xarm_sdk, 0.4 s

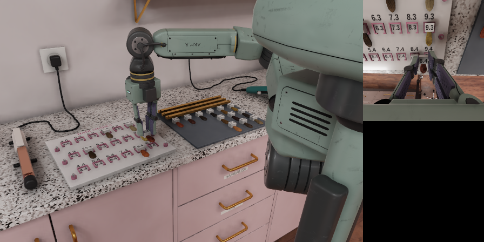R 671 64 73, -1 0 -100, -2 -100 0, 21. Base. Camera 0 416 476, 73 -52 -45, -58 -82 1
arm.set_servo_cartesian([670.8, 64.3, 73.1, 179.7, 0.4, -1.3])
arm.set_gripper_position(149)
base.move(0.0, 0.0, 0.0)

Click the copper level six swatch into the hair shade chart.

arm.set_servo_cartesian([663.8, 155.4, 68.3, 179.9, 0.4, -0.4])
arm.set_gripper_position(83)
base.move(-0.1, -0.1, 0.0)
